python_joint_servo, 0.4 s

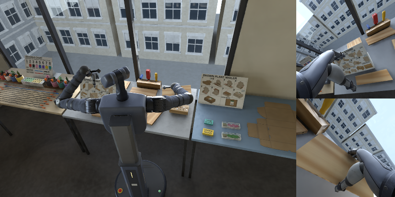R joints 54 46 -72 67 28 -36 48, 690 -387 884, 18 -16 -97, 98 -5 19, 96, tips 14 -16 121, 22 110 121, 4 110 124, -12 110 120, -28 103 103. L joints 51 65 -17 129 70 -104 43, 445 315 1224, 0 0 -100, -100 0 0, 96, tips 15 12 123, 21 -106 124, 4 -106 125, -13 -107 122, -28 -104 102. Torso joints 799. Base. Camera -882 -270 2225, 74 8 -67, 4 -100 -8
right.servo_j([0.935, 0.798, -1.263, 1.163, 0.481, -0.628, 0.846])
right.gripper.move(0.096)
right.move_thumb(0.014, -0.016, 0.121)
right.move_index(0.022, 0.110, 0.121)
right.move_middle(0.004, 0.110, 0.124)
right.move_ring(-0.012, 0.110, 0.120)
right.move_little(-0.028, 0.103, 0.103)
left.servo_j([0.891, 1.140, -0.291, 2.245, 1.226, -1.809, 0.748])
left.gripper.move(0.096)
left.move_thumb(0.015, 0.012, 0.123)
left.move_index(0.021, -0.106, 0.124)
left.move_middle(0.004, -0.106, 0.125)
left.move_ring(-0.013, -0.107, 0.122)
left.move_little(-0.028, -0.104, 0.102)
torso.move(0.799)
base.move(0.000, 0.000, 0.000)

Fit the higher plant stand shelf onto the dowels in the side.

right.servo_j([0.833, 0.935, -1.211, 1.432, 0.114, -0.605, 0.938])
right.move_thumb(0.009, 0.001, 0.124)
right.move_index(0.021, 0.096, 0.125)
right.move_middle(0.005, 0.095, 0.126)
right.move_ring(-0.011, 0.102, 0.122)
left.servo_j([0.887, 1.143, -0.288, 2.246, 1.227, -1.807, 0.748])
